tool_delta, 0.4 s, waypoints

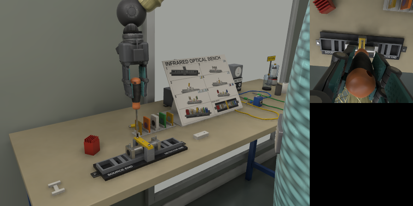R -60 208 749, 3 100 -6, 92 -1 39, 31. Camera 433, 0 32 95, 100 0 0

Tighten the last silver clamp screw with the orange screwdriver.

R500502501501499527490
